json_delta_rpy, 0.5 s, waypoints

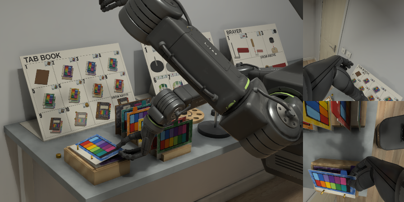R 546 117 78, 74 58 -35, -26 -24 -94, 6, tips 12 30 104, 17 49 105, 4 49 105, -10 41 100, -23 46 91. L 628 49 490, 66 -54 -53, -63 -77 0, 81, tips 13 10 103, 18 -89 104, 3 -90 105, -11 -90 102, -24 -88 86. Base. Camera -226 922 643, 60 -72 -35, -76 -65 4

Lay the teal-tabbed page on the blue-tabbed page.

{"right": {"position": {"x": -25.4, "y": -20.8, "z": 2.1}, "rotation": {"roll": -0.9, "pitch": -0.5, "yaw": 1.0}, "grip": 0.12, "thumb": {"thumb_x": 1.0, "thumb_y": -2.0, "thumb_z": 0.0}, "index": {"index_x": 0.0, "index_y": 2.0, "index_z": 0.9}, "middle": {"middle_x": 0.0, "middle_y": 2.0, "middle_z": 0.0}, "ring": {"ring_x": -1.0, "ring_y": 9.0, "ring_z": 1.7}, "little": {"little_x": 0.0, "little_y": 7.2, "little_z": 0.0}}, "left": {"rotation": {"roll": 0.0, "pitch": -0.1, "yaw": 0.0}}}
